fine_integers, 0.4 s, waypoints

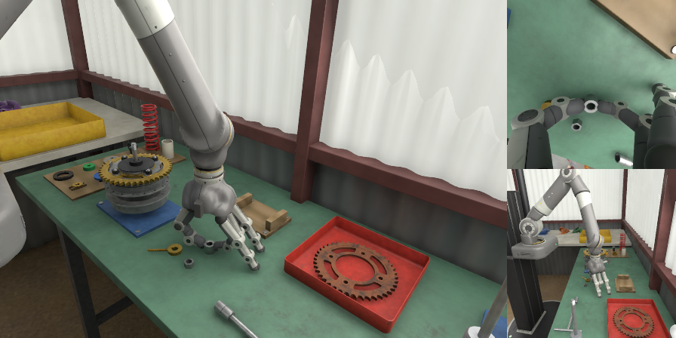R 479 -83 753, 0 0 -100, 58 -82 0, 18, tips 0 -23 157, 30 109 169, 0 19 159, -30 110 169. Base. Camera 140 -581 1243, 61 66 -44, 75 -66 5
47940,-8294,75309,29903,9497,-19,1822,0,-2283,15739,3034,10893,16908,0,1869,15931,-3034,10991,16872,0,0,0

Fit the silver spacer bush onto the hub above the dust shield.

47940,-8237,77566,29948,9353,-15,332,0,-1834,15522,3034,9988,17469,0,1077,15576,-3034,10654,17070,-9,4,1
